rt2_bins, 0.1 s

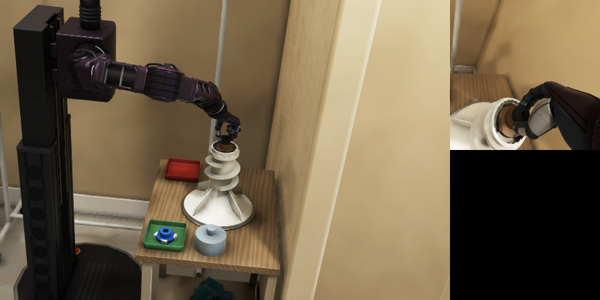R 501 -63 282, -1 0 -100, 83 56 -1, 27, tips 13 20 104, 20 59 105, 5 60 105, -8 34 48, -18 34 44. Base. Camera 472 -1764 1208, 2 87 -50, 99 4 10

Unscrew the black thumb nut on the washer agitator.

0 128 128 128 127 128 83 151 128 126 128 128 130 128 128 129 128 128 128 128 128 128 128 128 128 128
